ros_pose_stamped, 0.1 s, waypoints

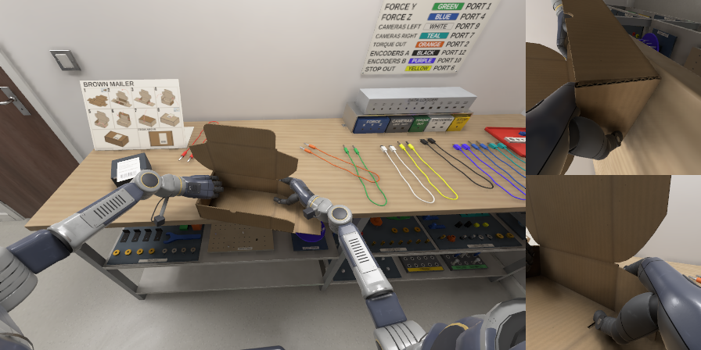R 600 -105 899, 38 69 -62, 83 4 55, 31, tips 25 27 123, 20 75 125, 4 72 125, -12 68 121, -28 70 110. L 628 138 906, 69 -13 -71, 20 98 2, 11, tips 13 -41 123, 21 -66 125, 4 -69 125, -12 -65 121, -28 -68 109. Base. Head -5 44. Camera 108 -8 1471, 72 -6 -69, -9 -100 0
right_pose: {position: {x: 0.5999, y: -0.1048, z: 0.8992}, orientation: {x: -0.542, y: -0.719, z: -0.431, w: 0.063}}
right_gripper: {position: 0.0312}
right_thumb: {thumb_x: 0.0250, thumb_y: 0.0274, thumb_z: 0.1226}
right_index: {index_x: 0.0203, index_y: 0.0751, index_z: 0.1253}
right_middle: {middle_x: 0.0043, middle_y: 0.0722, middle_z: 0.1251}
right_ring: {ring_x: -0.0122, ring_y: 0.0678, ring_z: 0.1212}
right_little: {little_x: -0.0277, little_y: 0.0702, little_z: 0.1096}
left_pose: {position: {x: 0.6284, y: 0.1379, z: 0.9056}, orientation: {x: 0.096, y: 0.920, z: -0.030, w: 0.380}}
left_gripper: {position: 0.0114}
left_thumb: {thumb_x: 0.0132, thumb_y: -0.0407, thumb_z: 0.1231}
left_index: {index_x: 0.0207, index_y: -0.0656, index_z: 0.1245}
left_middle: {middle_x: 0.0039, middle_y: -0.0686, middle_z: 0.1245}
left_ring: {ring_x: -0.0123, ring_y: -0.0652, ring_z: 0.1215}
left_little: {little_x: -0.0279, little_y: -0.0682, little_z: 0.1093}
base: {forward: 0.0000, left: 0.0000, turn_left: 0.000}
head: {pan: -0.089, tilt: 0.768}

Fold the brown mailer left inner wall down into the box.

right_pose: {position: {x: 0.6004, y: -0.1031, z: 0.8914}, orientation: {x: -0.540, y: -0.722, z: -0.427, w: 0.061}}
right_gripper: {position: 0.0399}
right_thumb: {thumb_x: 0.0153, thumb_y: 0.0172, thumb_z: 0.1242}
right_index: {index_x: 0.0209, index_y: 0.0723, index_z: 0.1250}
right_middle: {middle_x: 0.0043, middle_y: 0.0728, middle_z: 0.1246}
right_ring: {ring_x: -0.0123, ring_y: 0.0676, ring_z: 0.1211}
right_little: {little_x: -0.0275, little_y: 0.0707, little_z: 0.1096}
left_pose: {position: {x: 0.6285, y: 0.1365, z: 0.8881}, orientation: {x: 0.104, y: 0.910, z: -0.035, w: 0.400}}
left_gripper: {position: 0.0103}
left_thumb: {thumb_x: 0.0151, thumb_y: -0.0442, thumb_z: 0.1218}
left_index: {index_x: 0.0207, index_y: -0.0675, index_z: 0.1245}
left_middle: {middle_x: 0.0039, middle_y: -0.0694, middle_z: 0.1245}
left_ring: {ring_x: -0.0123, ring_y: -0.0653, ring_z: 0.1215}
left_little: {little_x: -0.0278, little_y: -0.0684, little_z: 0.1093}
base: {forward: -0.0003, left: 0.0000, turn_left: -0.001}
